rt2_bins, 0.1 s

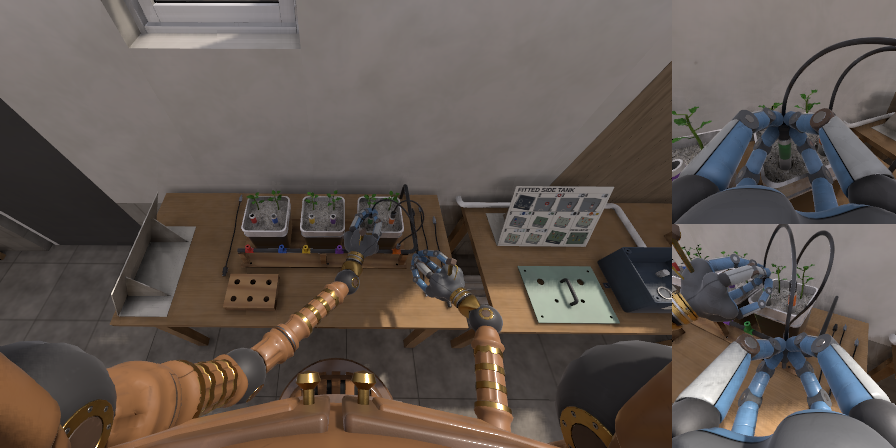R 524 -286 238, 83 42 -36, 9 -75 -66, 6, tips 0 -9 177, 13 4 178, 4 17 176, -13 -2 174. L 700 -134 250, 94 -34 3, -27 -68 68, 13, tips 0 13 179, 13 -1 179, 3 -20 176, -19 5 176. Base. Head 0 57. Camera 101 -2 1116, 54 0 -84, 0 -100 0

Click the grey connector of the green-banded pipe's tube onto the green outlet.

0 128 128 128 128 128 128 255 128 128 128 128 128 128 128 128 128 128 128 128 127 128 128 128 128 128 255 128 128 128 128 128 128 128 128 128 128 128 128 128 128 128 128 128
